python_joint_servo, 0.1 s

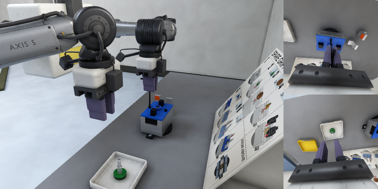R joints 92 67 -82 111 94 -100 44, 462 -367 184, 0 0 -100, -1 100 0, 22. L joints 90 0 -85 85 90 -95 81, 476 -116 150, 0 0 -100, 6 100 0, 5. Torso joints 283. Base. Camera 701 -684 390, -38 83 -40, 91 41 -2
right.servo_j([1.606, 1.177, -1.423, 1.946, 1.648, -1.739, 0.765])
right.gripper.move(0.022)
left.servo_j([1.577, 0.003, -1.489, 1.480, 1.567, -1.651, 1.415])
left.gripper.move(0.005)
torso.move(0.283)
base.move(0.000, 0.000, 0.000)

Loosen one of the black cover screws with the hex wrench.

right.servo_j([1.617, 1.177, -1.429, 1.944, 1.653, -1.740, 0.764])
left.servo_j([1.578, 0.001, -1.485, 1.478, 1.569, -1.654, 0.910])
left.gripper.move(0.000)
torso.move(0.281)
